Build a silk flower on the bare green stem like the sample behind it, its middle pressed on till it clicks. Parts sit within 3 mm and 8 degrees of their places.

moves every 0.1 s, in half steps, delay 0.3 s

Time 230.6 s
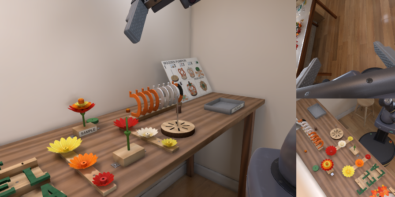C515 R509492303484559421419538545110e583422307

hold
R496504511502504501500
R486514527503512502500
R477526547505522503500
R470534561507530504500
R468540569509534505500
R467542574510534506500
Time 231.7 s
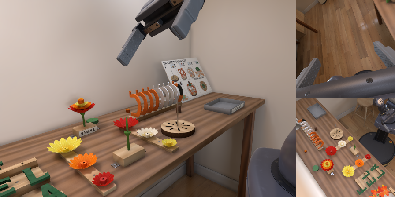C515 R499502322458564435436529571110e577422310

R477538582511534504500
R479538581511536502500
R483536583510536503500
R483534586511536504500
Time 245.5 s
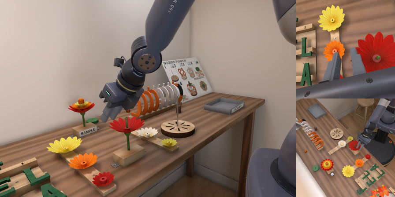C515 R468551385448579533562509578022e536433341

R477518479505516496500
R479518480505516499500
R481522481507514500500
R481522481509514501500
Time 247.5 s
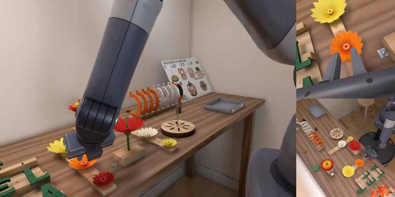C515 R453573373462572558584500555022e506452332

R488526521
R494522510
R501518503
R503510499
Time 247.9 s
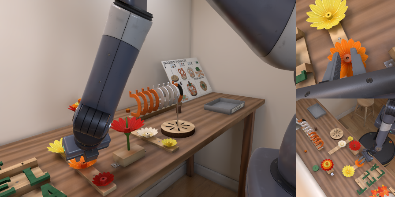C515 R448579380462572558584500555022e502458337

hold
hold
R501500498500502500497
hold
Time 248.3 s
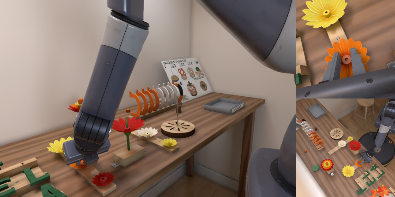C515 R448582381462572558584500555022e500461339

R502500501499500502496
hold
R502498501500500500497
hold
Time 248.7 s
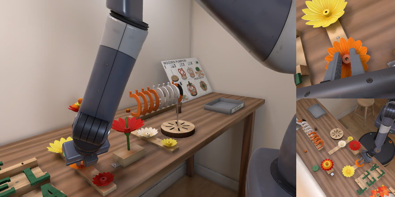C515 R448582381462572558584500554019e500462338

hold
R502498501500500500496
R502498501500500500509
hold
R503500499500500500497
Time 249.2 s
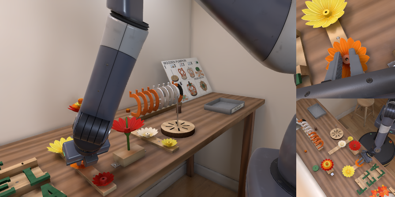C515 R448582381462572558584500554016e500462339

R503500499500500500509
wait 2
R502480501
R503458502
R508434502
R516420505
R528410512
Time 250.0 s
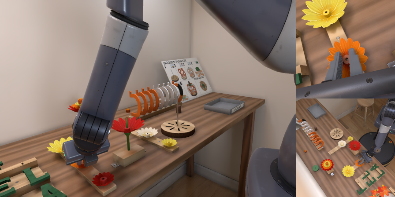C515 R448582381462572558584500554016e500460338

R542412519
R557422525
R569432530
R578444533
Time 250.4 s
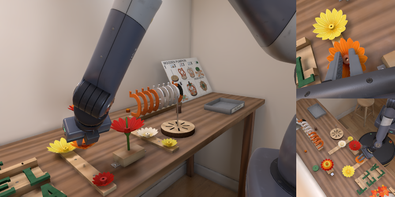C515 R451564383462572558584501554016e511448336

R585456537
R580474534500500500500
R569488530
R547500519
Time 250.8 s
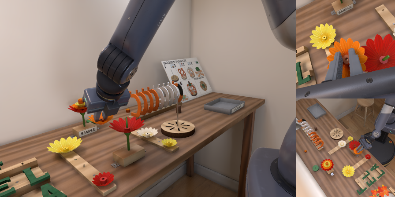C515 R465549389462572558584501555016e528435336

R524504510
R510504503
hold
hold
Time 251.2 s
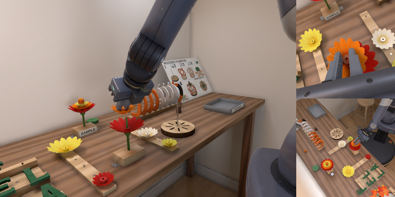C515 R480546395462572558584501555016e538431338

R500500500
hold
R500504500
R502508501
R502510501
R502510501
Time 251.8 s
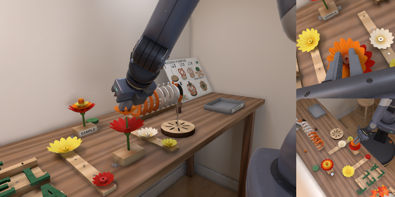C515 R481546396462572558584501555016e538431338

R500510500500502500500
R500512500
R503520499
R503528499
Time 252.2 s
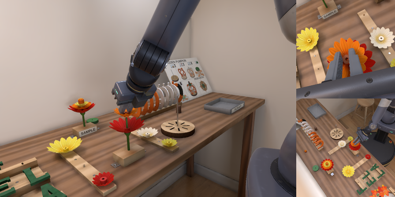C515 R481549396462572558584501555016e536432340

R500532500500502500500
R500532500
R500522500
R500508500500502500510
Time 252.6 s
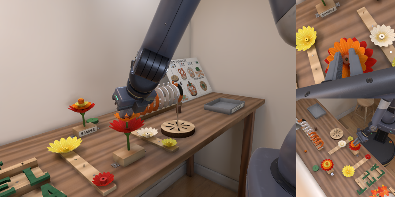C515 R481553396462572558584501554016e533435342

R501502498500502500507
hold
hold
hold
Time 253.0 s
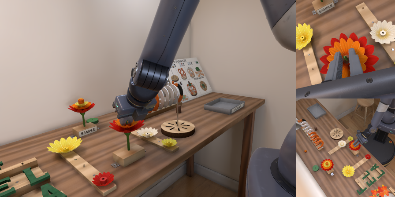C515 R481558396464572559585500552017e529438344

R500500500
hold
hold
R500486500
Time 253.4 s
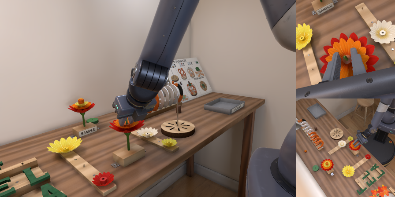C515 R481558396464572559585500552023e529438344

R500472500
R503464499
R504464500
R518470501499502502500
R537480504497508501500
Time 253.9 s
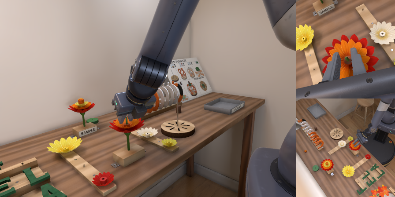C515 R480555396464572559585500552023e531436343

R569496506497516498500
R594512507495524497500
R604528506490530497500
R604544506490532497500
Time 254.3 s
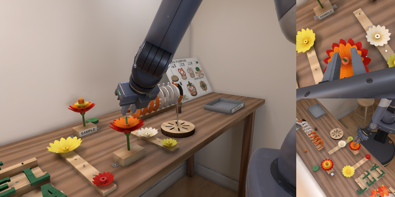C515 R485549396465573559587501550023e537432339

R595564506490532497500
R576576506493530496500
R549572504495522497500
R525558501497514498500
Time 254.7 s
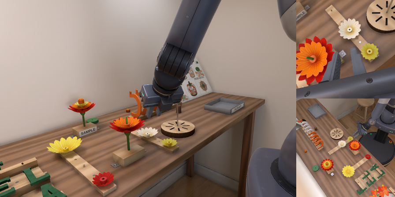C515 R506555398479577560595502531023e541431342

R510532499
hold
hold
hold
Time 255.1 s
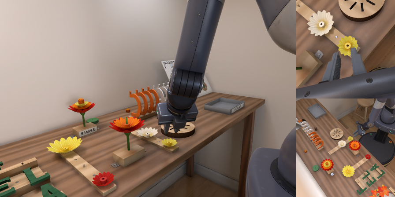C515 R517570399491580560599501514023e533440354

R498508515
R496518530
R496526537
R495530539
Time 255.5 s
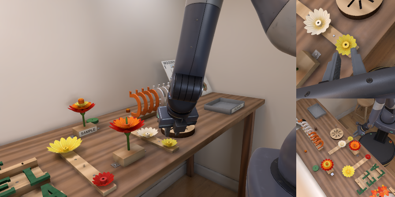C515 R518571399491580560599500514023e532441355

R496532533
R497530521
R499524509
R501516503
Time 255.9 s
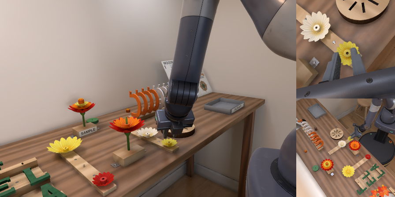C515 R517576405491580559599500514023e530446362

R501510498
hold
R501504498
hold
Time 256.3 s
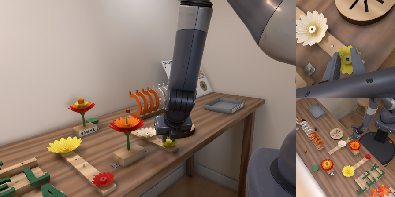C515 R516582410491580560599500514023e528452367

R501504498498500499497
hold
R503502499500500500497
hold
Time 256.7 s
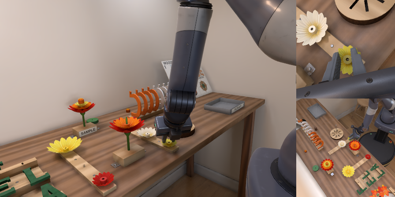C515 R516582410491580560599500514023e528452367

R503502499500500500497
hold
hold
R501502498498500499496
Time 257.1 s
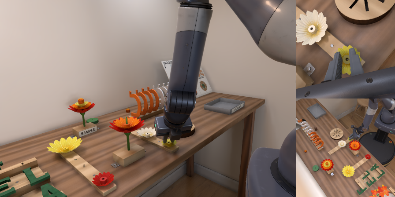C515 R516582410491580560599500514017e528452367

R501502498498500499509
hold
hold
hold
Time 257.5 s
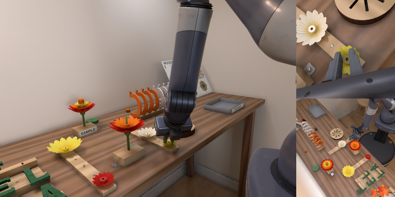C515 R516582410491580560599501514016e528452367

hold
R501482498
R498460499
R493440496
R487432494
R481432493
